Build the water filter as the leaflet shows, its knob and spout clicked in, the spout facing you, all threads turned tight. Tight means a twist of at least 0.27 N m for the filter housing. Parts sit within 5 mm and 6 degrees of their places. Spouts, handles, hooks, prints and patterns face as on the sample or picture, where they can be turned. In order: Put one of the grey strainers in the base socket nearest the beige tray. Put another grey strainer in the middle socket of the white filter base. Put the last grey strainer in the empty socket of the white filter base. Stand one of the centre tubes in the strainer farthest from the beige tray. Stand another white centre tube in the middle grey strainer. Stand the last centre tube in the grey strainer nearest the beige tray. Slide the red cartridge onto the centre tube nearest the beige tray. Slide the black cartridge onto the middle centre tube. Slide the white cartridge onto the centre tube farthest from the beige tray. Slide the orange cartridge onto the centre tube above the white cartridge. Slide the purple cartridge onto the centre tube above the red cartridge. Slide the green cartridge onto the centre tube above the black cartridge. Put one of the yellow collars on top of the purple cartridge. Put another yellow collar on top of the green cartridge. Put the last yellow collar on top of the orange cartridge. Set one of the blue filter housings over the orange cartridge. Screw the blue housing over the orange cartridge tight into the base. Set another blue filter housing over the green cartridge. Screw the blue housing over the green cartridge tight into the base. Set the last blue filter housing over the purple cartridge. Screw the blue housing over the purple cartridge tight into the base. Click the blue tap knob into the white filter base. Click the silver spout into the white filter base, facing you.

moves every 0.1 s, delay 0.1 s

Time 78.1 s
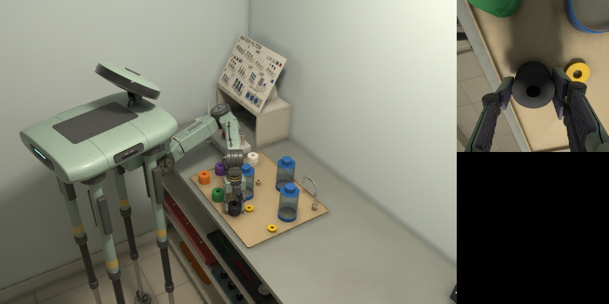C534 R502791580500600499596500526052e488735670

R498447516e484479508
R498445518e484480507
R498445521e483482508
R497448523e483484508
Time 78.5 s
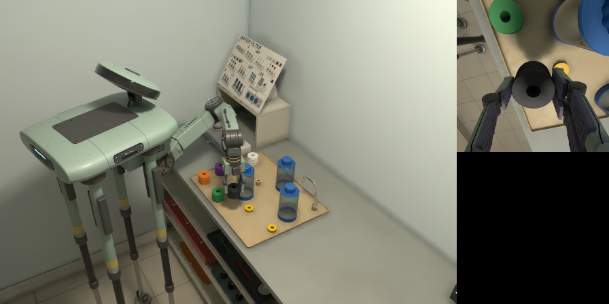C534 R501769587501600499596500526052e481727674

R497450527e482487510
R496453532e480489512
R494459539500500496500
R492467543500500492500e467499526
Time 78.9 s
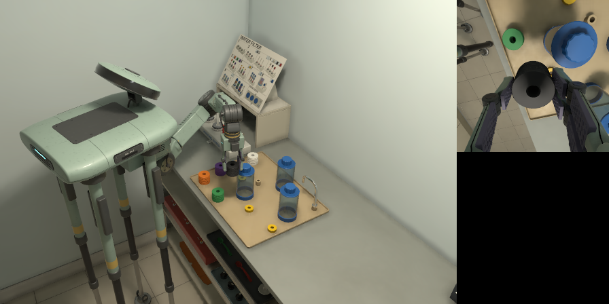C534 R500749599501600499596499526052e472723680

R491477550501500491500e454497531
R492488554502499494500e445497532
R493496557502499498500e438496529
R493502557502500501500e442499523
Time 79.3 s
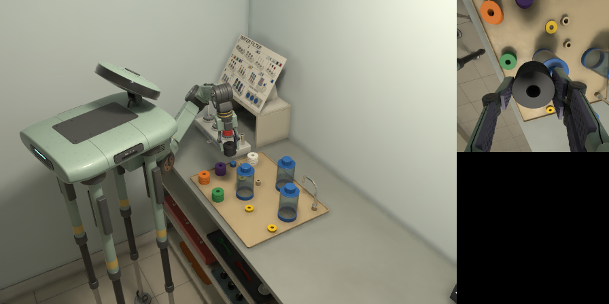C534 R496740620512599499596489527052e451723693

R494504558503500503500e445500518
R494504557502500503500e450501512
R494504558502500503500e452502509
R494504558501500503500e455501505
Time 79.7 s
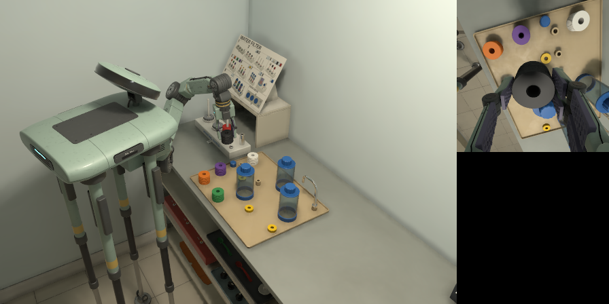C534 R493742644508600501596492526052e429724699

R495504557501500503500e458498501
R495504558e463499500
R494504556500500502500e469499499
R494504556500500502500e475499498
